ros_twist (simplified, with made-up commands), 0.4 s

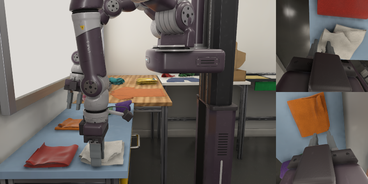R 484 -38 869, 14 17 -98, 99 -10 13, 32. L 306 364 817, 2 -8 -100, -6 -100 7, 30. Base. Camera 183 993 1136, 0 -98 -19, -100 0 -1

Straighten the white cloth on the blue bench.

right_twist: {linear: {x: 0.000, y: 0.000, z: 0.000}, angular: {x: 0.00, y: 0.00, z: 0.00}}
right_gripper: {position: 0.032}
left_twist: {linear: {x: 0.000, y: -0.001, z: -0.006}, angular: {x: 0.00, y: 0.00, z: 0.00}}
left_gripper: {position: 0.030}
cmd_vel: {linear: {x: 0.000, y: 0.000}, angular: {z: 0.000}}
